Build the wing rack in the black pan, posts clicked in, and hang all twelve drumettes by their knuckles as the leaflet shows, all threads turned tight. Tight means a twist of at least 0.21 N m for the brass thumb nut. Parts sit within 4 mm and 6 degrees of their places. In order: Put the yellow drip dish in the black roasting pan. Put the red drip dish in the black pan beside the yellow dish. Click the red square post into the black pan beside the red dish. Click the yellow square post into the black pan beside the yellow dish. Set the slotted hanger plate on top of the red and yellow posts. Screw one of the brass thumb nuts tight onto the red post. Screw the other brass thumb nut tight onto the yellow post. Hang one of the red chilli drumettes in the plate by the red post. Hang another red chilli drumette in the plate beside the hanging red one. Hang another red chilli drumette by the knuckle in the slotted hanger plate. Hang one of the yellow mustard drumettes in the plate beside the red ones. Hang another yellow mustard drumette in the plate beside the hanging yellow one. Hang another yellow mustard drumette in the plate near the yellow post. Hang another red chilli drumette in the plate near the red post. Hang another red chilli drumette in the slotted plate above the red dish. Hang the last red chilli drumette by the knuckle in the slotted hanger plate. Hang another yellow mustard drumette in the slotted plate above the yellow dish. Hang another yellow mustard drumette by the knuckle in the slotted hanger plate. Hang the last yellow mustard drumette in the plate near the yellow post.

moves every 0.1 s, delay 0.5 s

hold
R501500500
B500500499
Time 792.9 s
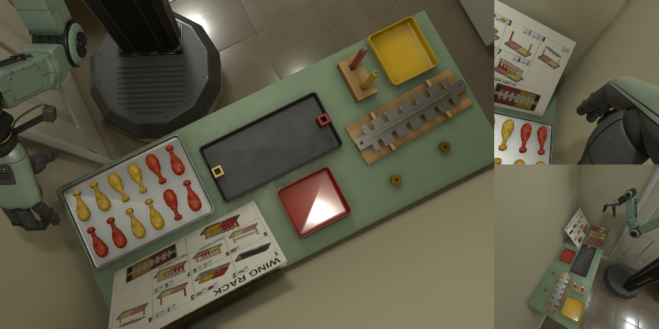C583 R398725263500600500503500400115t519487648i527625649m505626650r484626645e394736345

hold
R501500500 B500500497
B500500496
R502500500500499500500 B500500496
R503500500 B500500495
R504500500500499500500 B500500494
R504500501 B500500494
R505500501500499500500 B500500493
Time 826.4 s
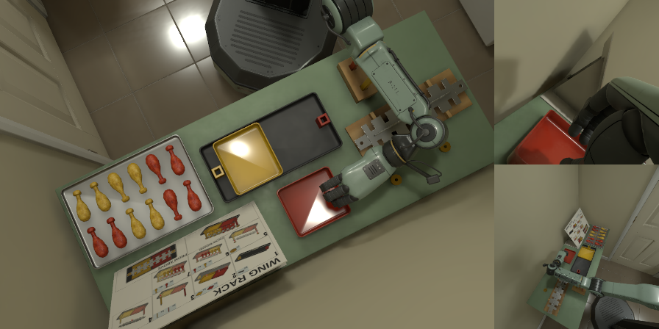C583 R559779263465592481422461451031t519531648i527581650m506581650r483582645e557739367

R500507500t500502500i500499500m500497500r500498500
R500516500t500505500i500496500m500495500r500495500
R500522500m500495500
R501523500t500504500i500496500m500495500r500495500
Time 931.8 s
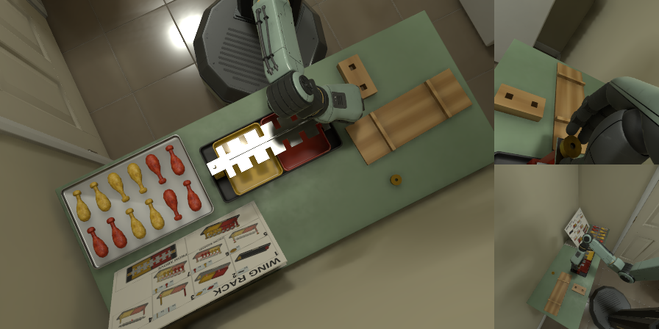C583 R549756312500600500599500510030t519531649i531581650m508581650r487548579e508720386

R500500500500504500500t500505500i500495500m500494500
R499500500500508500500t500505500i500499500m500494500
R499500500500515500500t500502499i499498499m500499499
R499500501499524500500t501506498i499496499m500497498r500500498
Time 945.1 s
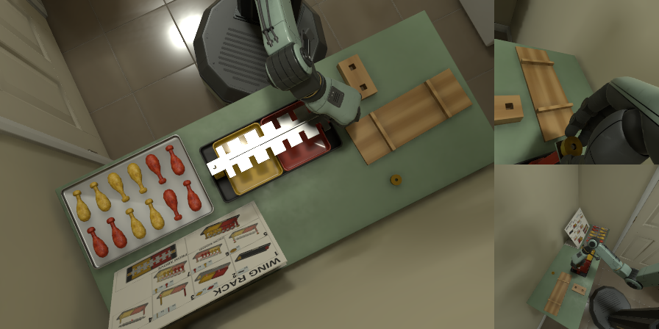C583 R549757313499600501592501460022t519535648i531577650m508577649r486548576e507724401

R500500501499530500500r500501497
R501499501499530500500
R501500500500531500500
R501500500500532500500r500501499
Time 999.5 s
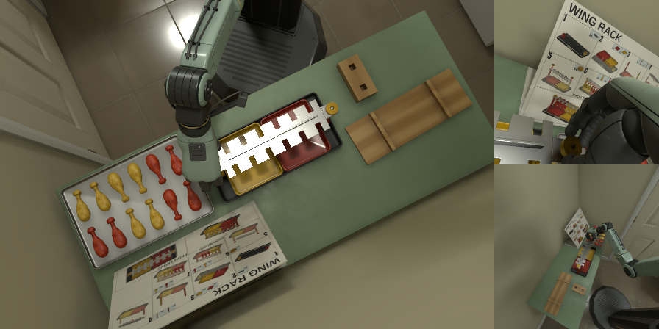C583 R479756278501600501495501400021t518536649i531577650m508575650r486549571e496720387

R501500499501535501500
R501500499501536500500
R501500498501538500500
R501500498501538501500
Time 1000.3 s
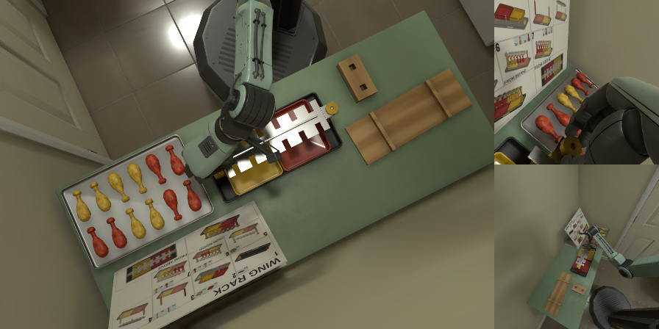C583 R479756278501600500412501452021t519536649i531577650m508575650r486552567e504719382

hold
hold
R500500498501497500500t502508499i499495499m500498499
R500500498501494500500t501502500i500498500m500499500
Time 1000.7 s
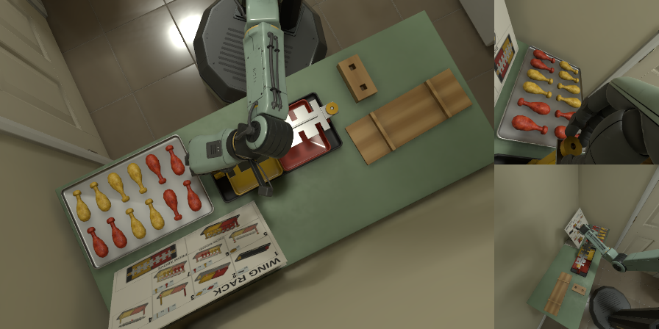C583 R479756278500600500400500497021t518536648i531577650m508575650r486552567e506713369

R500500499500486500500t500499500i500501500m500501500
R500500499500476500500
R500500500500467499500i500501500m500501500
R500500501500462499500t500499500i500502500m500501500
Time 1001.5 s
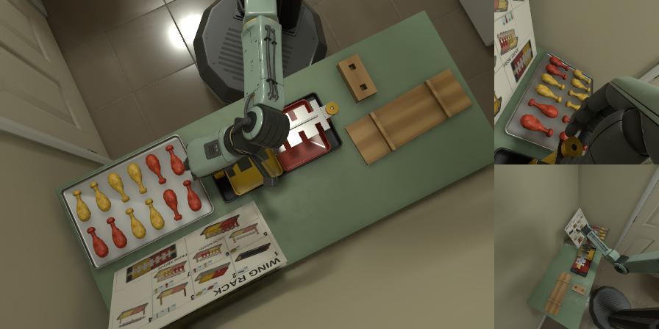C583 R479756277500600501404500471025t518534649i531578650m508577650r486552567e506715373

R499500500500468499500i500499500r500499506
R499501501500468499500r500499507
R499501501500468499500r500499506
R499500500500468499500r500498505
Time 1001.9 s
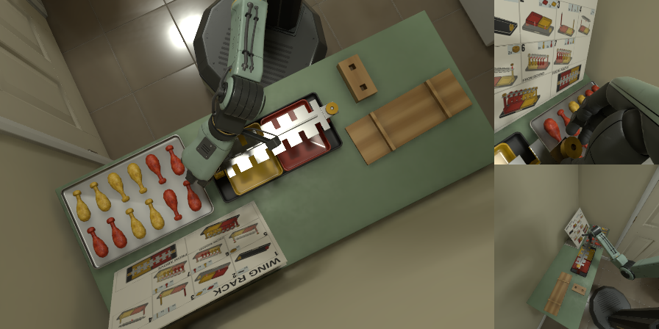C583 R479756278500600501435500424030t518531649i531581650m508580650r486552567e502720385

R499500500500468500500
R499500500500468500500i499500500
R499500500500467499500r500500501
R499500500501465499500
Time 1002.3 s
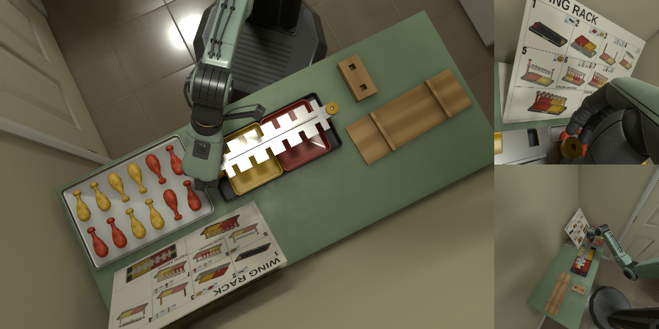C583 R479756278499600501479501402030t519531649i531581650m508580650r486550575e499721389

R499500499501463499500
R499500499501461499500
R500501500501460500500
R500500500501460500500
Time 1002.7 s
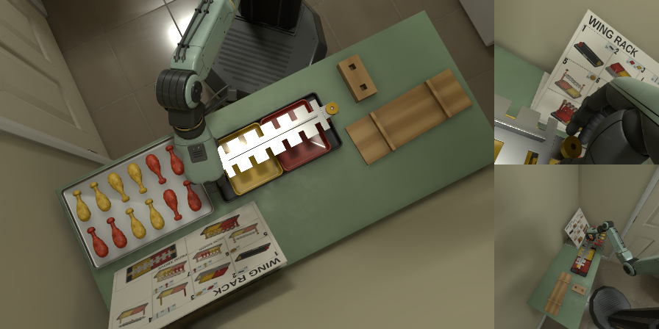C583 R479756278499600500528500404030t519531649i531581650m508580650r486548579e494720385

R500499500501464500500
R500499499501471499500
R500500500501483499500
hold
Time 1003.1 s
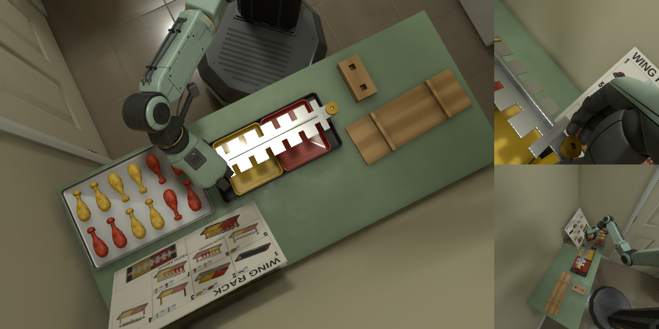C583 R478756278499600500575500434030t519531649i530581650m508580650r486548580e486714374

hold
hold
hold
Rt500502500i500497500m500498500
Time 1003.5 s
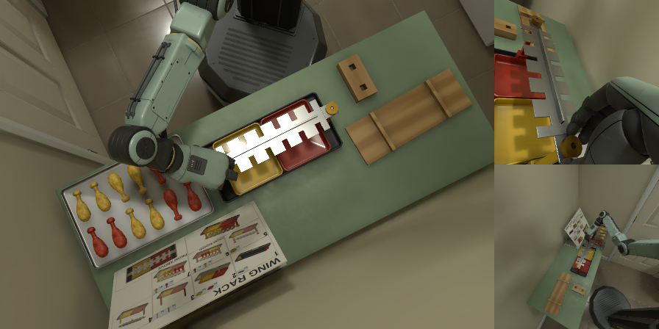C583 R478756277500600500597500478030t519531649i530581650m508580650r486548580e480704359

R500500500500501501500t500506500i500494500m500495500
R501500500500503501500i500494500m500495500
R500500500500507500500t500505500i500499500m500495500
R500500501500516500500t501503499i500497499m500499499
R500500501499524500500t501507498i500495498m500498498r500500498
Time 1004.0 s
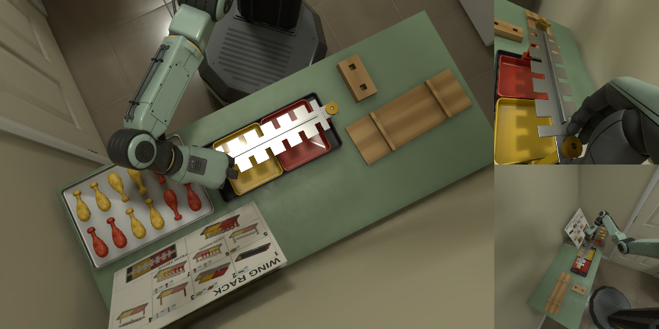C583 R478756278500600500598500479030t519531649i530581650m508580650r486548580e480703358

R500500501499532500500t502510497i499493498m500496498r500500496
R500500501500538500500t502511497m500495498
R500500501500539500500r500500496
R500500500499539500500r500500497
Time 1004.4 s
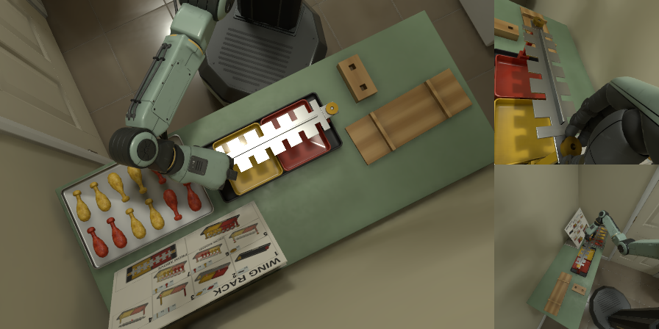C583 R479756277499600500597501474023t519535649i531578651m508576651r486548580e481704359

R501500500499537501500i499493498r500500497
R501500500500536501500r500501497
R501500500500534500500
R501500500499532500500r500501497
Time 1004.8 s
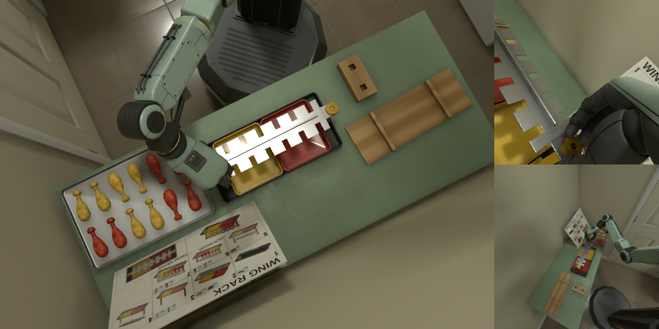C583 R478756278500600501575501433021t519536649i531577650m508576650r486549576e485713372

R501500500499532501500
R501500500500532501500r500501497
R501500500500532500500
R501500499500532500500
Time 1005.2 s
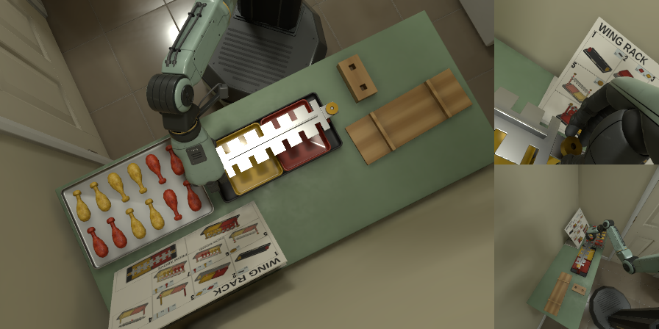C583 R479756278500600501526501404021t519536648i531577650m508576649r486549573e493719384

R501500499500532501500t503510498r500501499
R501500499500532501500
R501500499501534500500
R501500499501536500500
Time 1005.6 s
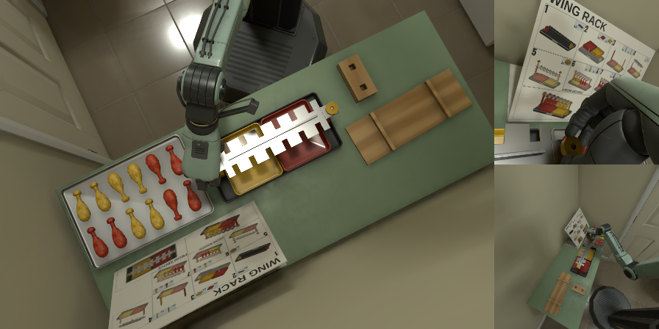C583 R479756278500600500477500403021t519536648i531576650m508576649r486550569e499721390

R501500499501537500500
R501500499501538500500
R501500499501535500500
R500500499501528500500
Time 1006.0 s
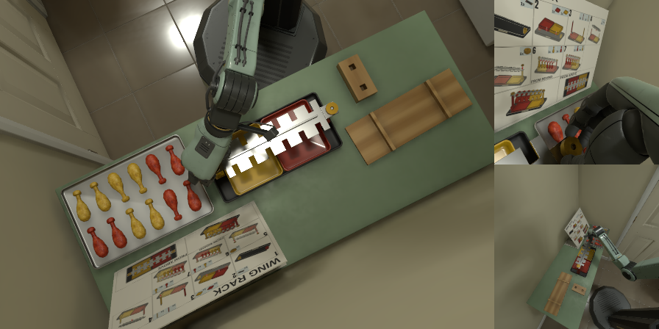C583 R479756278500600499434499425021t519536649i531576650m508576649r486551568e502721387

R500500499501516500500
R500499499501506500500
hold
hold
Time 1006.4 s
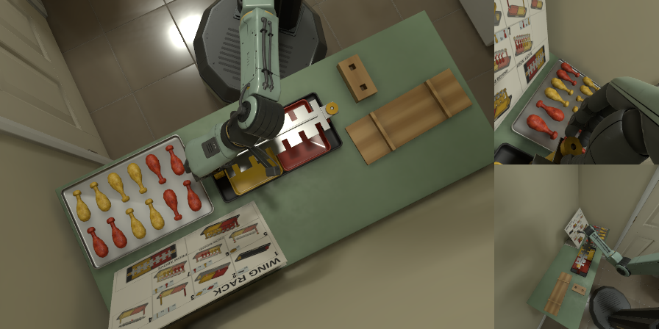C583 R479756278500600500404500471021t519536649i531576650m508576649r486551567e505716375

R500500499501497500500t503508498i499496499m500497499
R500500499501494500500t501503500i500499500m500499500
R500500500500486500500t500499500i500501500m500501500
R500500500500476499500
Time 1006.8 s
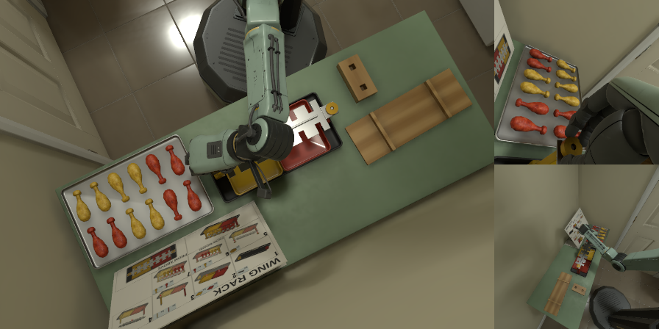C583 R479756278499600500400499498021t519536649i531576650m508576649r486551567e506713368

R500501500501467499500t500499500i500501500m500501500
R499501501500462500500i500501500m500501500
R499500501500462500500t500497500i500503500m500503500
R500500501500464500500
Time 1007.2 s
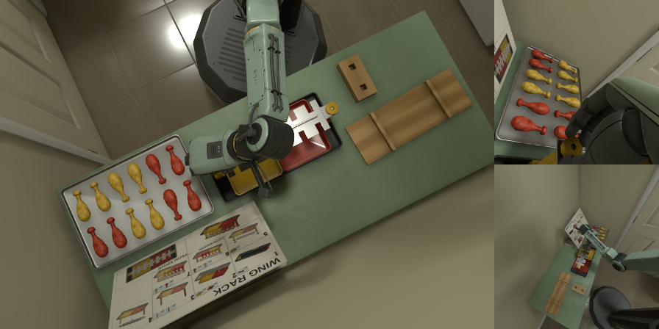C583 R479756278499600500400499495022t519535649i531577650m508576650r486551567e506713368

R500500500500466500500r500499501
R499501500500467499500t500500499r500498505
R499501500500467499500t500501500r500497508
R499501501499468499500r500498508
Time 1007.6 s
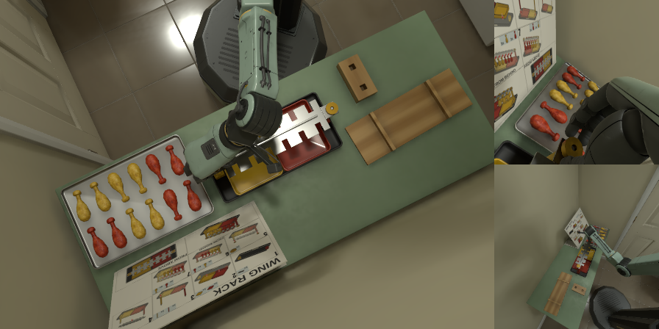C583 R479756278500600501413500451026t519533649i531578650m508578650r486551567e504718380

R499500501499468499500r500499506
R499500500500468499500r500500504
R500500500501468500500
R500501500501467500500
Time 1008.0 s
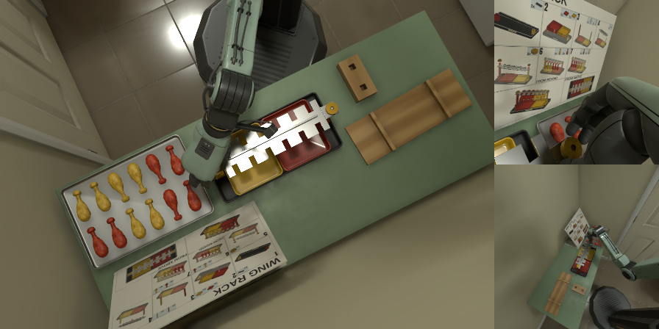C583 R479756278499600501450500413031t519531649i531580650m508580650r486550569e501721388

R499500499500466499500r500500501
R499500500500465499500
R499500500501464499500
R499500500501461499500
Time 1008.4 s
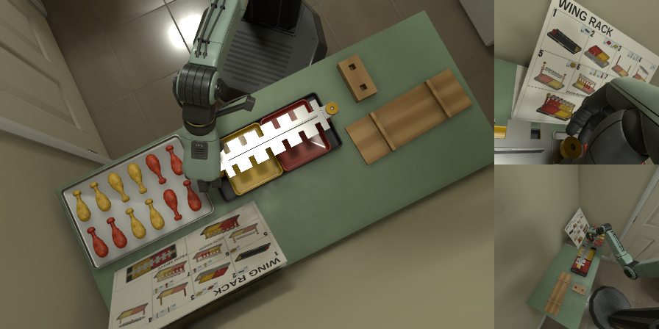C583 R479756278499600500497500400030t519531649i531580650m508580650r486548578e497721388

R500500499501460500500
R500500499501460500500
R500500500501464500500
R500499500501471499500
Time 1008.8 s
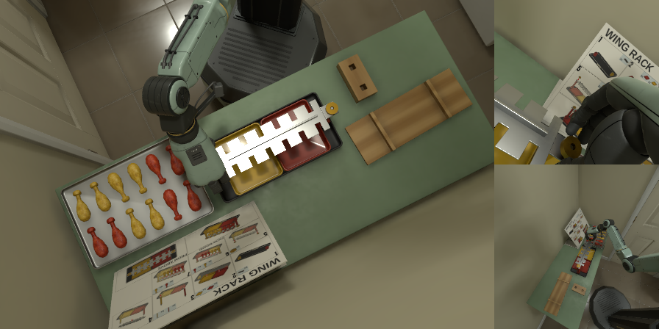C583 R479756278499600499547500412030t519532649i531580650m508580650r486548580e491718381

R500499500501483499500
hold
hold
hold
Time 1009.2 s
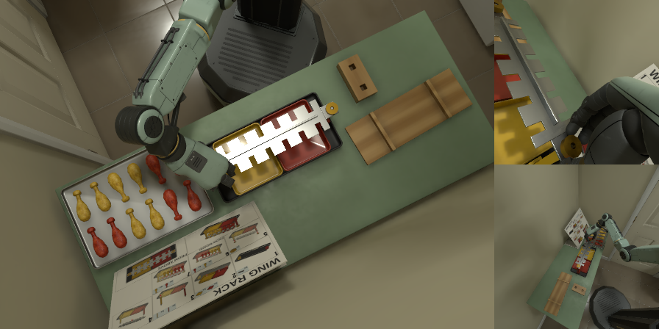C583 R478756277499600499589501454030t519532649i531580650m508580650r486548580e483709366

hold
R500500500t500505500i500496500m500497500
R500500500500501501500t500506500i500494500m500495500
R500500501500504501500t500506500i500494500
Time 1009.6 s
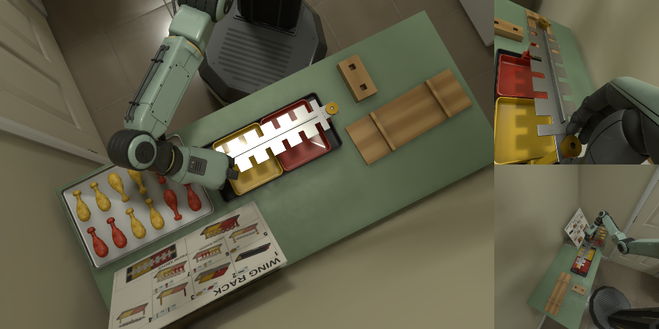C583 R478756277500600500598500480030t519532649i531580650m508580650r486548580e480703358

R500500501500507500500t500501499i499499499m500495500
R500500501500515500500t501504499i499496499m500499500
R500501501500524500500t502509498i499495499m500498499r500500498
R500500501500532500500t502513497i499493499m500497498r500500496
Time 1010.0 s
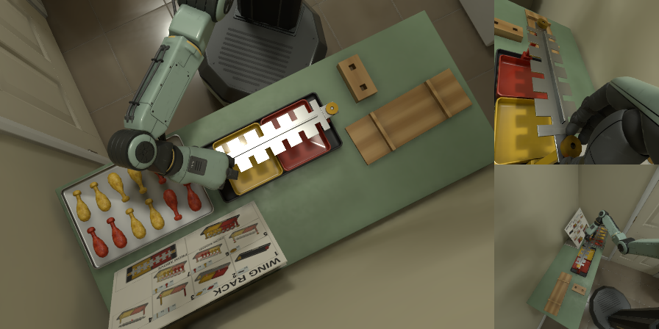C583 R478756277500600500598500479026t519534649i531579650m508579650r486548580e480703358

R500500501500538500500m500495498
R500500501499540500500i499493498m500495498r500500496
R500500500499539501500t503511497r500500497
R501500500499537501500r500500497
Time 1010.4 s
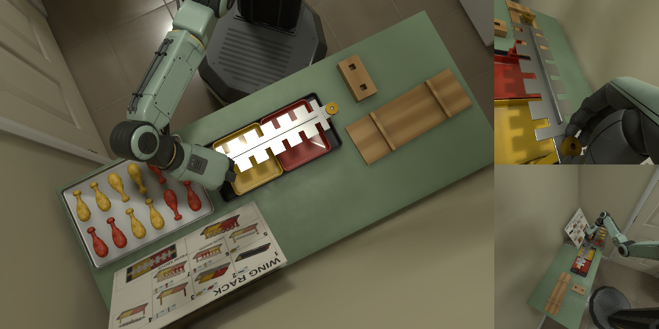C583 R478756277499600500593501463023t518535649i531577650m508576650r486548580e481706361

R501500500499536500500r500501497
R500500500500534500500
R501500500500532501500r500501497
R501500500499532501500
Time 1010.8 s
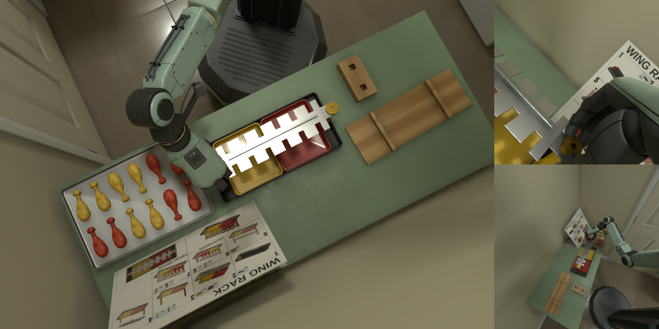C583 R478756278500600501558501418021t518537649i531577651m508577650r486548575e487715376

R501500500499532500500r500501497
R501500500500532500500
R501500499500532501500
R501500499500532501500r500502499
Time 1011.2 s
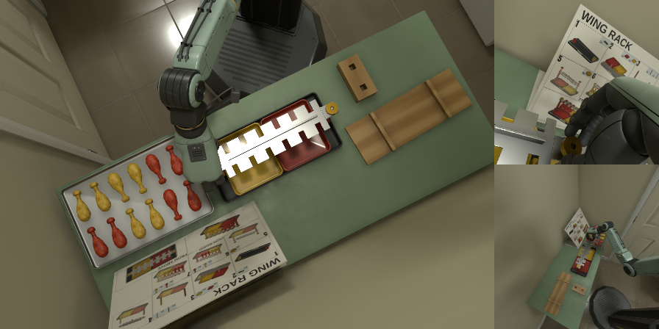C583 R478756278500600501508501400021t519536649i532577650m508576650r486549571e495720386

R501500499500532500500
R500500499501534500500
R500500499501536500500
R500501499500538500500
